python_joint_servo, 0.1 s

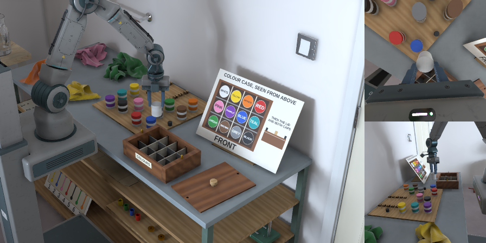R joints -7 24 -30 119 18 41 -80, 467 -128 940, 0 0 -100, 72 -69 0, 43. Torso joints 522. Base. Camera -776 -1735 2108, 56 64 -53, 76 -65 0
arm.servo_j([-0.126, 0.427, -0.517, 2.076, 0.321, 0.716, -1.404])
arm.gripper.move(0.043)
torso.move(0.522)
base.move(0.000, 0.000, 0.000)

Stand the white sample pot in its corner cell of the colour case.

arm.servo_j([-0.012, 0.406, -0.524, 2.114, 0.311, 0.697, -1.523])
arm.gripper.move(0.037)
